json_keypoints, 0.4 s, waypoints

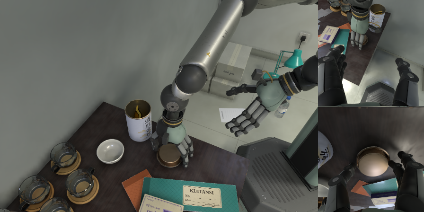R 680 -30 26, 7 8 -99, -76 65 -1, 79, tips 0 -47 149, 23 71 147, 0 50 149, -23 66 148. L 489 -12 189, 66 -30 -69, -42 -91 0, 124, tips 0 72 145, 23 -70 147, 0 -70 147, -23 -70 147. Camera 840 365 719, -21 -64 -74, -95 31 0
{"right": {"points": [671.1, -39.1, 145.7, 717.7, -62.4, 26.7, 642.2, 2.4, 26.0], "thumb": [0.0, -46.9, 148.8], "index": [23.0, 70.9, 147.0], "middle": [0.0, 50.3, 149.3], "ring": [-23.0, 65.7, 148.3]}, "left": {"points": [410.4, 23.8, 272.1, 459.6, -77.2, 188.8, 519.3, 53.4, 189.5], "thumb": [0.0, 71.6, 144.7], "index": [23.0, -70.1, 146.8], "middle": [0.0, -69.7, 146.8], "ring": [-23.0, -70.0, 146.8]}}

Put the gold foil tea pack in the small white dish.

{"right": {"points": [670.1, -37.6, 143.7, 734.1, -76.9, 24.9, 624.1, 19.3, 23.8], "thumb": [0.0, -75.6, 145.2], "index": [23.0, 102.6, 129.4], "middle": [0.0, 73.6, 146.2], "ring": [-23.0, 102.7, 129.1]}, "left": {"points": [409.4, 23.8, 271.5, 459.6, -77.1, 188.4, 519.1, 54.1, 190.0], "thumb": [0.0, 71.9, 144.6], "index": [23.0, -69.5, 146.8], "middle": [0.0, -69.7, 146.9], "ring": [-23.0, -70.0, 146.9]}}
